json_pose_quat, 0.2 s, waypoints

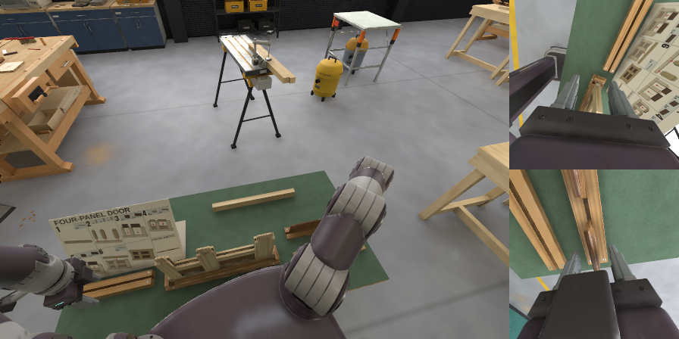R 274 -593 841, -1 2 -100, 98 -20 -1, 54. L 299 328 1066, -1 -1 -100, 100 -1 -1, 54. Base. Camera 13 -33 1703, 60 -27 -75, -41 -91 0
{"right": {"position": [0.274, -0.593, 0.841], "rotation": [0.010, -0.773, -0.634, -0.001], "gripper": 0.054}, "left": {"position": [0.299, 0.328, 1.066], "rotation": [0.000, -0.710, -0.704, 0.005], "gripper": 0.054}, "base": [0.000, 0.000, 0.000]}

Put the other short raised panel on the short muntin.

{"right": {"position": [0.273, -0.593, 0.822], "rotation": [0.007, -0.773, -0.634, -0.001]}}
